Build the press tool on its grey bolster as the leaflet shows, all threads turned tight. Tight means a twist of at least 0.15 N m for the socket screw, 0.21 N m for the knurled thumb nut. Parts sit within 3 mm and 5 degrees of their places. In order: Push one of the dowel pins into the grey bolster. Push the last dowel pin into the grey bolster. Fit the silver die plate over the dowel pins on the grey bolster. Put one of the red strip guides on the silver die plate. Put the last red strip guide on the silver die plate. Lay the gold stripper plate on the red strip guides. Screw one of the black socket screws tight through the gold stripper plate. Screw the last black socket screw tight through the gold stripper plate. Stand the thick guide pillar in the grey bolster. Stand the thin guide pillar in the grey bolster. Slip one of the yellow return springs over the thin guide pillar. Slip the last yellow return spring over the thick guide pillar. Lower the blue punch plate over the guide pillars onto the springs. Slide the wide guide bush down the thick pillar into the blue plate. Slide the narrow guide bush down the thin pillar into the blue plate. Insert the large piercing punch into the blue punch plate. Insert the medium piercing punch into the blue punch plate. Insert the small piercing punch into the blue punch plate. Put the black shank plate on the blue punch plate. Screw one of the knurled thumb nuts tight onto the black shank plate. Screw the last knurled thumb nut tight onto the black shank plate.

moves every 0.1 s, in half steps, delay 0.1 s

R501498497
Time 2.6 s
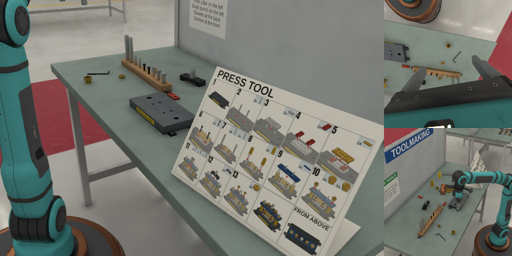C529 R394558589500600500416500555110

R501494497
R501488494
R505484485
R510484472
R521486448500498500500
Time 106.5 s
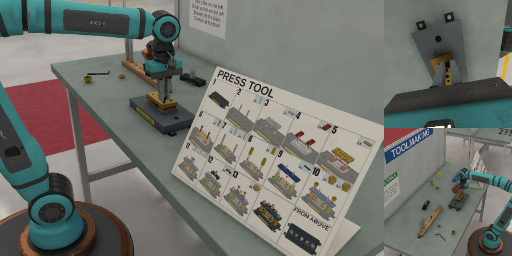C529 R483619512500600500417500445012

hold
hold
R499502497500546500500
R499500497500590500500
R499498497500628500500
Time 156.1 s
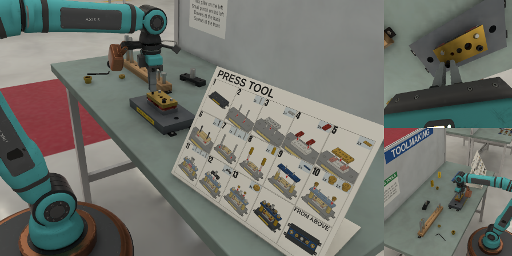C529 R472618528500600499534499406012

R498510499
R498508499
hold
hold
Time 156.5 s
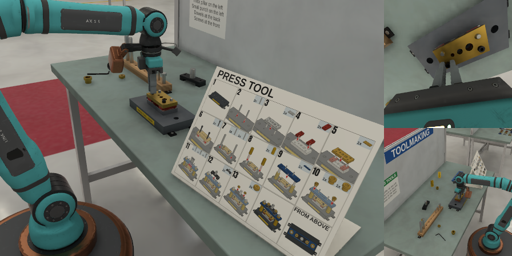C529 R472619528500600500534500406012

R499500497500546500500
R499498497500594500500
R499498497500632500500
R498498498500646500500
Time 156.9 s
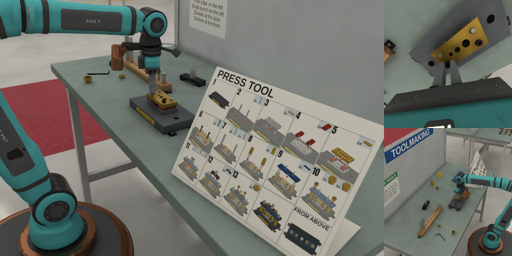C529 R472619528500600499506499400012

R498498498500648500500
R498498499500650498500
R499498498499650498500
R499498498502646499500
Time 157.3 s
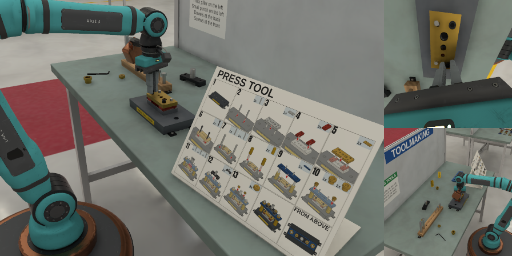C529 R472619528500600499431499428012

R498498499501620498500
R498498499501590498500
R499498497500566500500
R498498498500554500500
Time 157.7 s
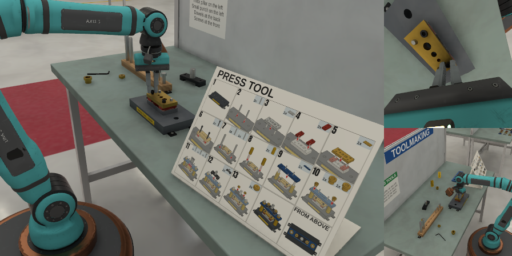C529 R472619528500600500401500484012

R498498498500550500500
R498498498500552500500
R500498498500578500500
R500498498500608500500
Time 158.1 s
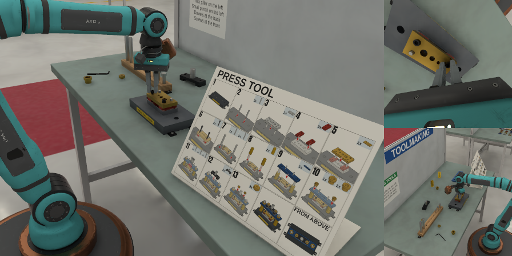C529 R472619528499600500401499513012

R500498498500632500500
R499498498500644500500
R499498498499650498500
R499498499499650499500
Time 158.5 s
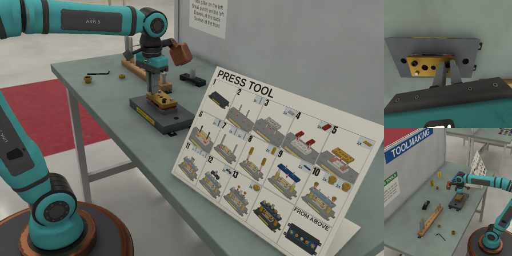C529 R472619528500600501434499575012

R500498497497650500500
R499498497497650501500
R498498498498650500500
R500498498498650500500
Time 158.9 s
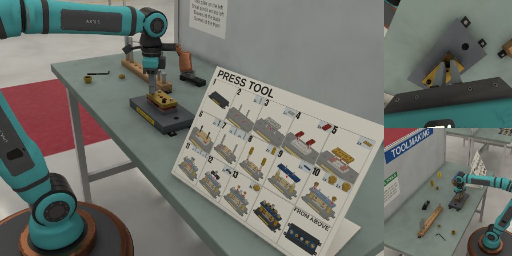C529 R472619528500600500511500599012

R500498498498650500500
R499498498498650501500
R499498498500650500500
R500498497499648499500
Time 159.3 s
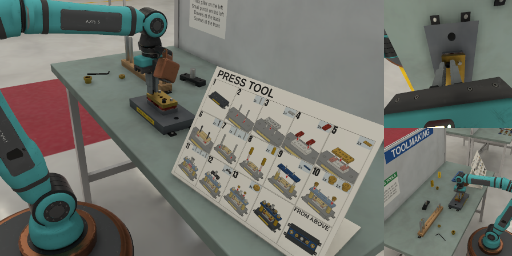C529 R472620528500600500581500559012

R499498497500646500500
R499498497500644500500
R498498498500644500500
R498498498500644500500
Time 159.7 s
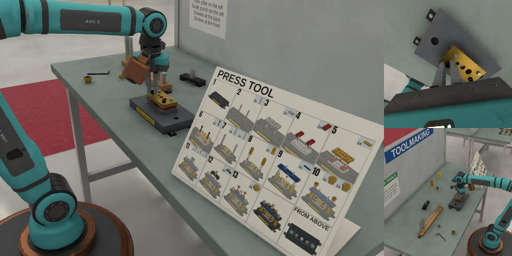C529 R472620528500600500598500482012

R499498498500616500500
R499498498500572500500
R499498498500534500500
hold
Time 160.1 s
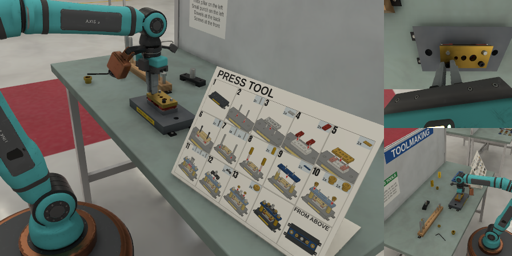C529 R472620528500600500572500430012

hold
hold
R499498499500500500510
R499498499500500500508
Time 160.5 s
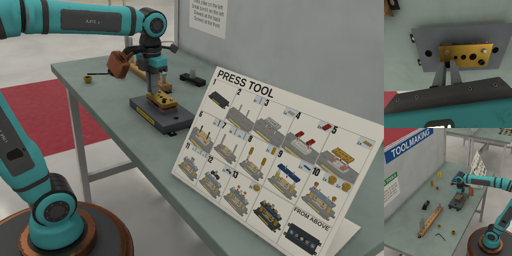C529 R472620528500600500569500428013

R499498499500492500500
R499496499500454500500
R499494499500412500500
R499494499500378500500
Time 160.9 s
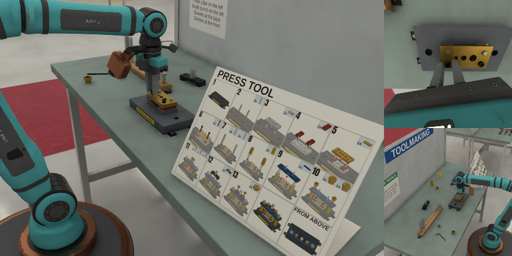C529 R472619528500600500578500437020

R499494498500362500500
R499496498500358500500
R500498498500356500500
R500498498500356500500
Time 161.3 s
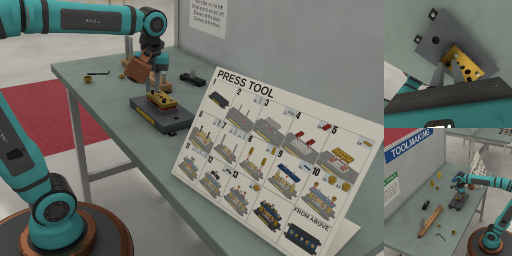C529 R472619528500600500600500506020

R498498498500354500500
R498498499500354500500
R498498499500356500500
R499498499501356499500
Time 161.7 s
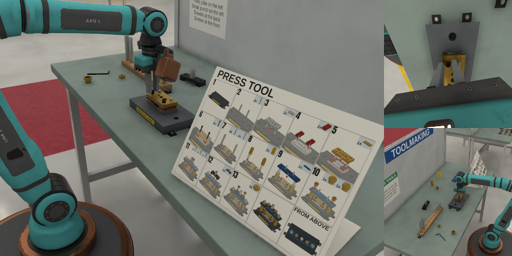C529 R472619528500600500565500576020

R499498498502356499500
R499498498502356499500
R498498498500354500500
R498498498500354500500
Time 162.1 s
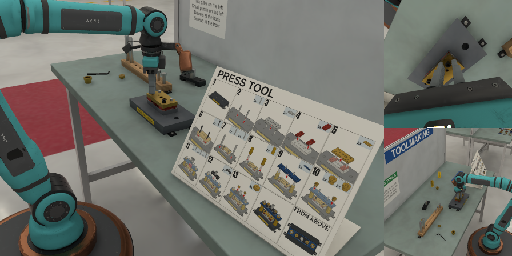C529 R472619528500600500490500600020

R498498498500354500500
R499498497502356501500
R498498499502356501500
R499498499501356501500
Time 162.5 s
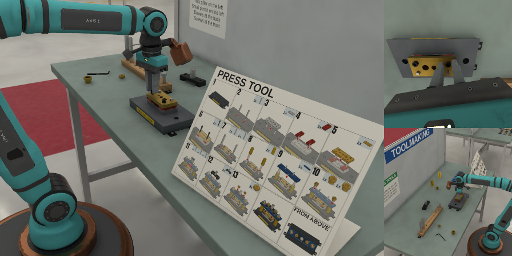C529 R472619528500600500421500562020

R499498498500356500500
R499498498500356500500
R500498498500356500500
R500498498500354500500
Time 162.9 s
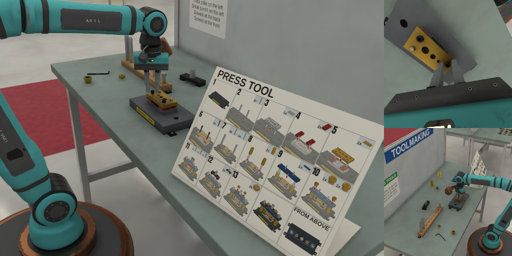C529 R472619528500600499401500487020

R500498500502354500500
R498498499502354501500
R498498499500356500500
R499498499500356500500
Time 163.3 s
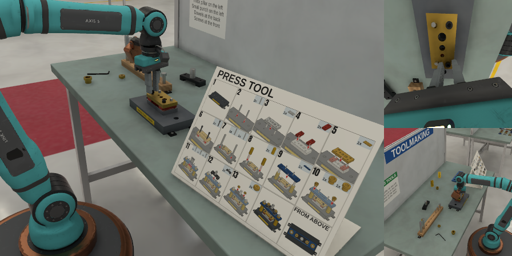C529 R472619528500600500441500419020

R499498498500356500500
R499498498498356501480
R500498498498384500500
R500498500498428500500
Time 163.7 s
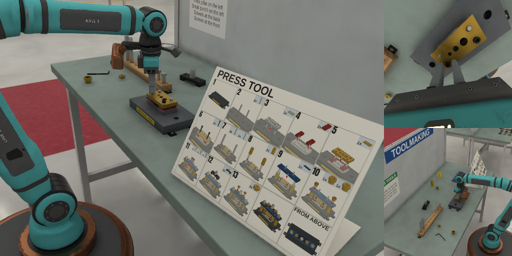C529 R472619528500600500517500401013

R499498498500494500500
R499498497500560500500
R499498497500608500500
R499498498500634500500
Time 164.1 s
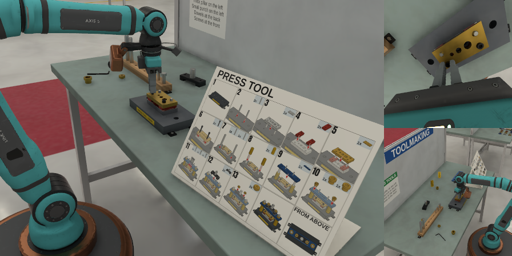C529 R472619528500600500518500402012

R498498498500642500500
R500498498500644500500
R499498498500644500500
R499498498500644500500
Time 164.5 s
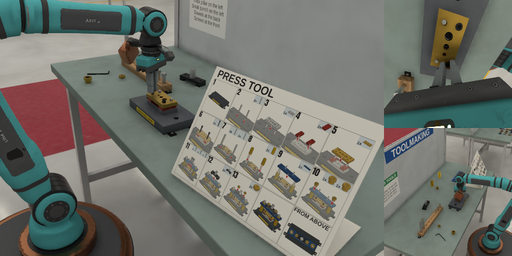C529 R472619528500600500444500417012

R499498498500644500500
R498498499500644500500
R499498497500646500500
R499498498500646500500
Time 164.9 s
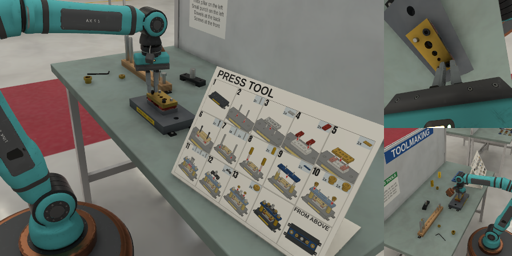C529 R472619528500600500402500483012

R498498498500646500500
R500498498500644500500
R499498498500644500500
R499498498500644500500
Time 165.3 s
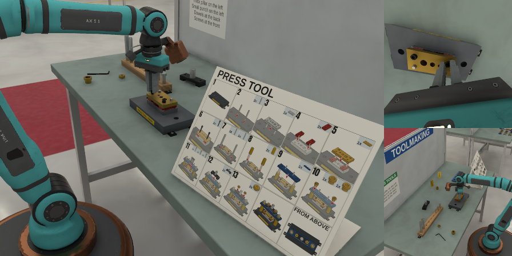C529 R472619528500600500419500559012

R499498499500644500500
R498498499500644500500
R499498497500646500500
R499498498500646500500
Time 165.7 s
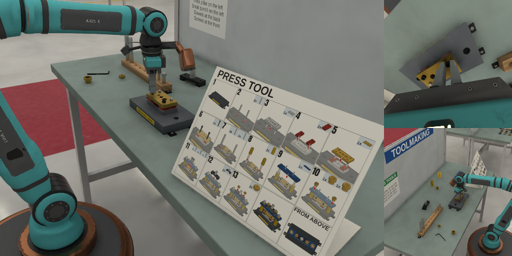C529 R472619528500600500486500599012

R500498498500646500500
R500498498500644500500
R499498498500644500500
R499500498498644501500
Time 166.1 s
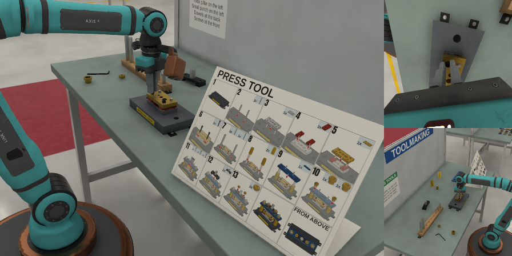C529 R472619528500600501562499578012

R499500499499644501500
R499500497500644500500
R499500497500646500500
R498500498500646500500
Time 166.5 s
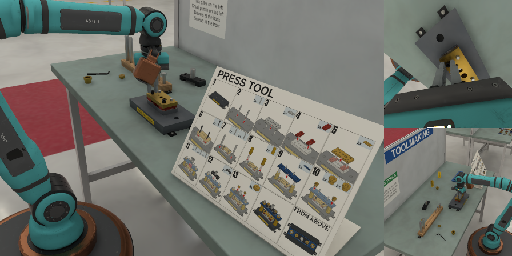C529 R472619528500600500599500510012

R498500498500646500500
R500500498500632500500
R499498498500590500500
R499498498500548500500
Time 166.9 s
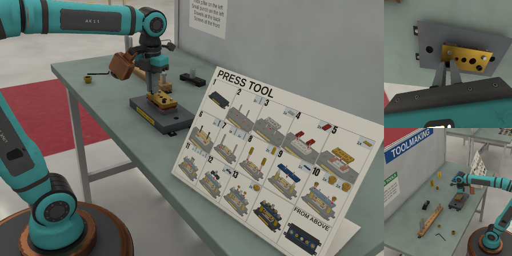C529 R472619528501600500578499438012

hold
hold
hold
hold
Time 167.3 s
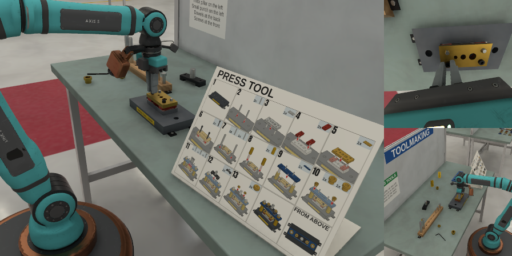C529 R472619528501600500569500428012

R499498499500500500510
R499498499500492500508
R499498499500454500500
R499498499500412500500
R499498499500378500500
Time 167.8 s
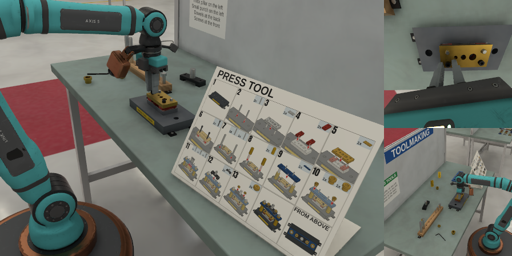C529 R472619528500600500574500432020

R499498498500362500500
R499498498500356500500
R500498498500356500500
R498498498500356500500
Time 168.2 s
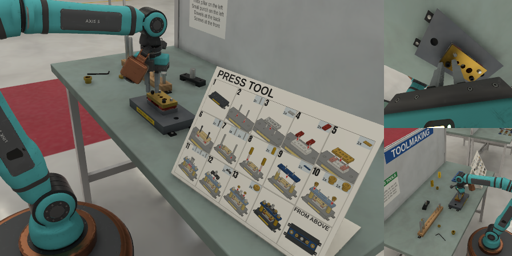C529 R472619528500600500600500496020

R498498498500356500500
R498498499500356500500
R498498499501354498500
R499498499501354499500
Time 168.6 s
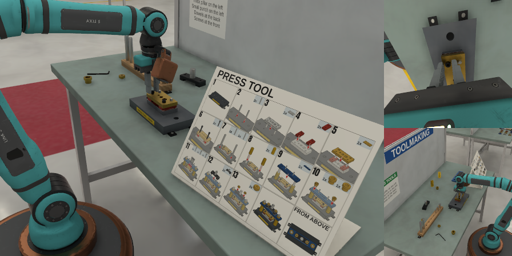C529 R472619528499600500572500569020

R499498498502354499500
R499498498500356500500
R500498498500356500500
R498498498500356500500
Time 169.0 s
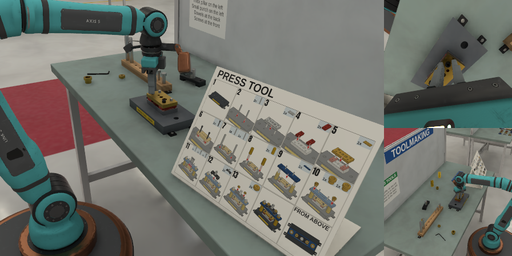C529 R472619528500600500500500600020

R498498498502356500500
R498498499502356501500
R498498499503356499500
R499498499501354499500
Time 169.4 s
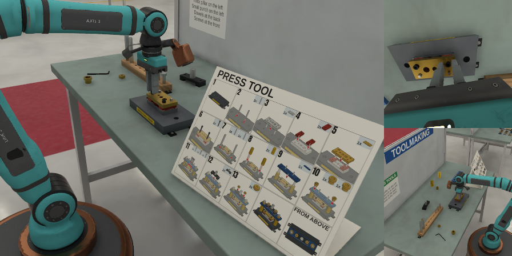C529 R472619528499600500428500570020

R499498498500354500500
R499498498500354500500
R500500498500356500500
R500498498500356500500
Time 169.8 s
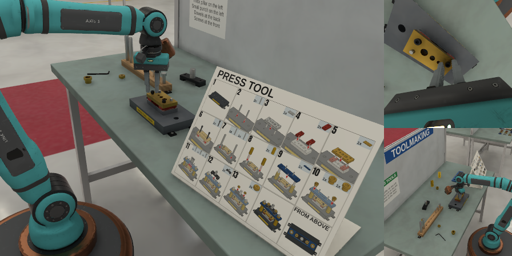C529 R472619528500600500400500496020

R499498498500356500500
R498498499500356500500
R498498499499356502500
R499498499499354501500
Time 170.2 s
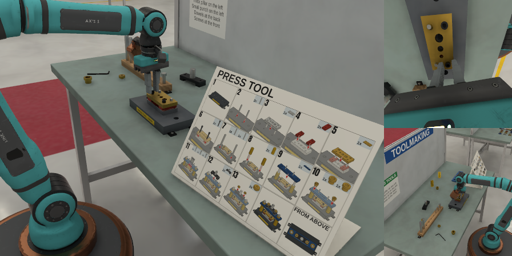C529 R472619528501600500433500426020

R499498498500354500500
R499498498500356500480
R500498498500384500500
hold
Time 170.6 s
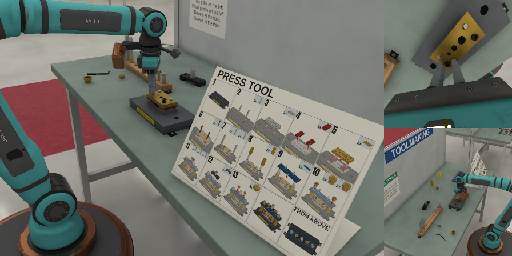C529 R472619528501600500507500400014

R500500498500496500500
R499500497500560500500
R499500497500608500500
R501500498499632502500
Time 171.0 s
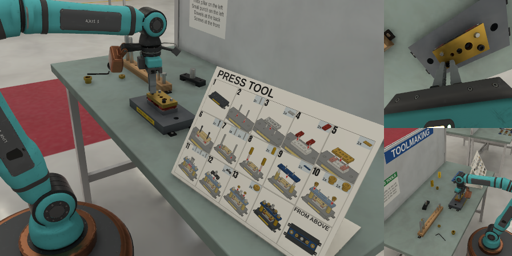C529 R472619528500600500526500403011

R500500498500642502500
R500500498500646500500
R499500498500648500500
R499500498499648498500
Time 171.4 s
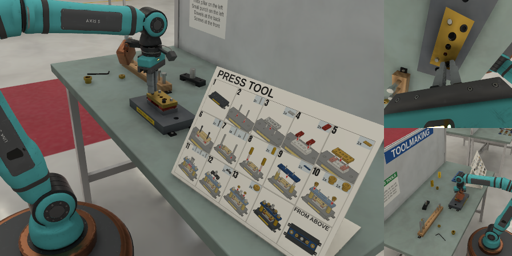C529 R472619528500600500454500411011

R499500498500646500500
R500500497500646500500
R499500497500646500500
R499500498500646500500
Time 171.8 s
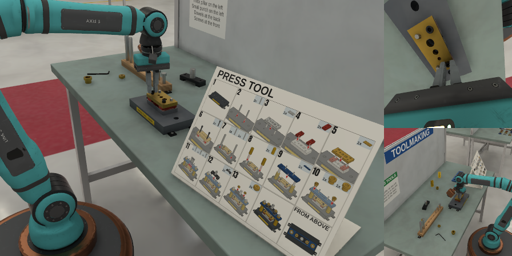C529 R472619528499600500404499473011

R498500498498646500500
R500500498498644500500
R499500498500644500500
R499500498499644498500
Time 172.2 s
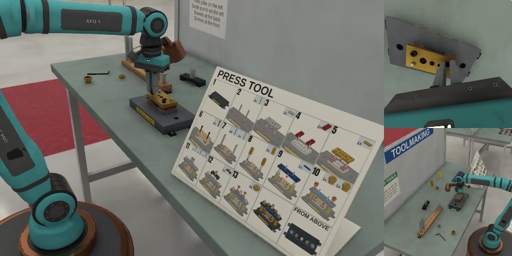C529 R472619528499600500414499551011

R499500499499646499500
R500500497498646499500
R499500497500646500500
R499500498500644500500
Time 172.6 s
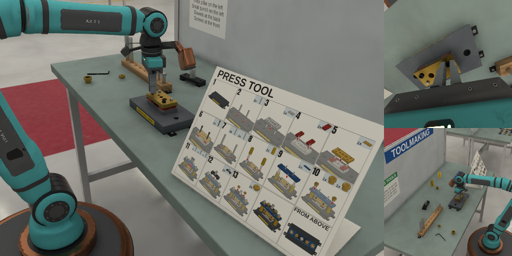C529 R472619528500600500477499597011

R498500498498644500500
R498500498498644500500
R499500498498644501500
R499500498500644500500
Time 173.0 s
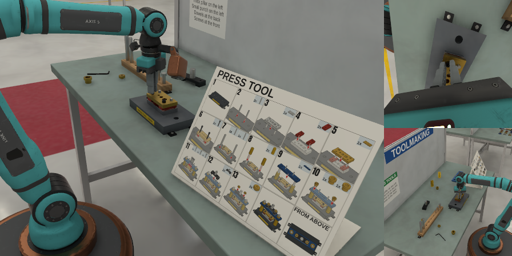C529 R472619528500600500554500584011

R499500499500644500500
R498500499500646500500
R498500499499646502500
R498500498500646502500
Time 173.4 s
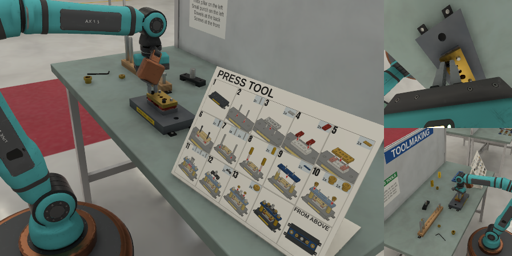C529 R472619528501600500598499520011

R500500498500644500500
R500500498502632500500
R499500498500592500500
hold
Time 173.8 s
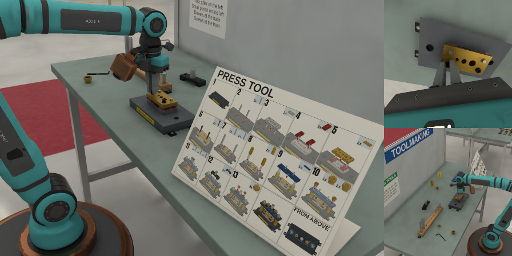C529 R472619528500600500583499444011

hold
hold
hold
hold
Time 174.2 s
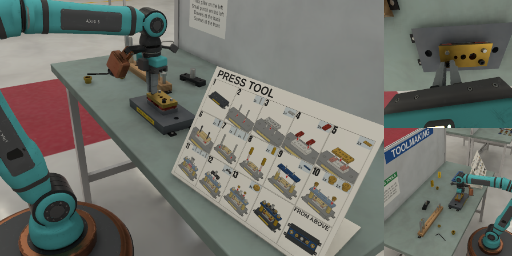C529 R472619528500600500569500428011

R499500499500498500510
R499500499500490500500
R499498499500452500500
R499498499500410500500
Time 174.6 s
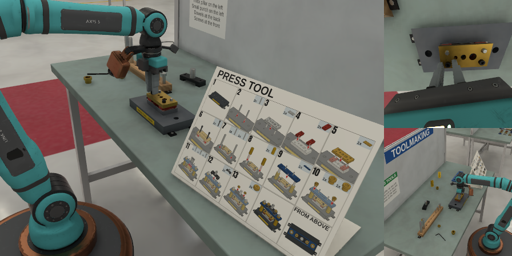C529 R472620528500600499570500428021

R499498499500378500500
R499498498500362500500
R499498498502358499500
R500498498502356500500
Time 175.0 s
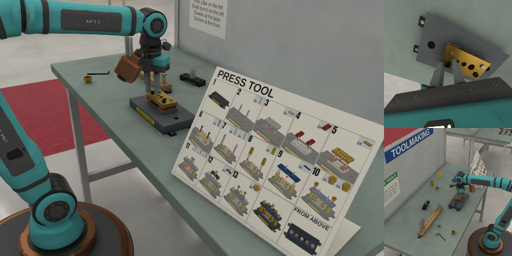C529 R472620528500600500597500477021

R498498498500356500500
R498498500500356500500
R498498499500354500500
R498498499500354500500
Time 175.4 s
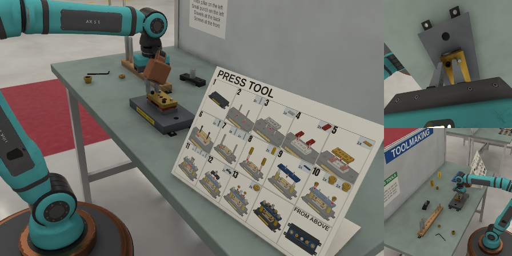C529 R472620528500600500585500553021

R499498499501354499500
R499498498502356499500
R499498498502356499500
R500498498500356500500
